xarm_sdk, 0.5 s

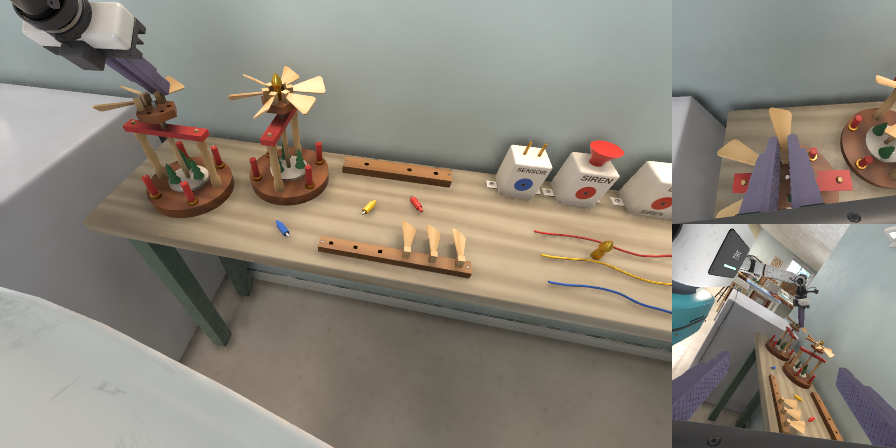R 327 -279 264, 8 99 -7, 90 -4 43, 128. L 505 549 222, 59 18 -79, 30 -95 0, 11. Base. Head 24 49. Camera 141 32 467, 60 27 -75, 41 -91 0
right.set_servo_cartesian([327.0, -278.8, 263.8, 99.2, -64.3, 167.2])
right.set_gripper_position(850)
left.set_servo_cartesian([505.4, 549.5, 222.2, 179.9, -37.9, 17.5])
left.set_gripper_position(71)
base.move(0.0, 0.0, 0.0)
head.move(24.4, 48.7)

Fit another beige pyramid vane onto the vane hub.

right.set_servo_cartesian([327.2, -278.7, 263.8, 99.2, -64.3, 167.2])
left.set_servo_cartesian([502.0, 557.8, 221.0, 180.2, -37.6, 35.1])
left.set_gripper_position(0)
base.move(0.0, -0.1, 0.0)
